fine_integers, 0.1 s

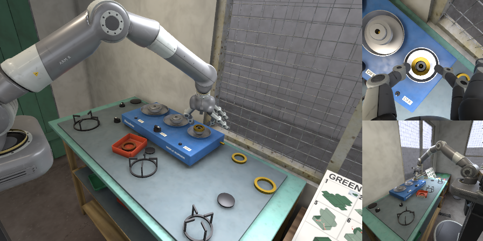R 792 -63 1015, 26 22 -94, 69 -73 1, 59, tips 0 -42 176, 30 124 158, 0 40 178, -30 124 157. Base. Camera 125 -688 1515, 57 66 -48, 77 -63 5
79224,-6277,101457,-27753,-11081,-4913,5927,0,-4233,17567,3034,12397,15751,0,4024,17789,-3034,12430,15711,0,0,0

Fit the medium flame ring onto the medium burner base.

80000,-8346,103243,-28107,-10377,-4967,5986,0,-4340,17556,3034,12472,15682,0,4100,17829,-3034,12483,15659,-18,0,2
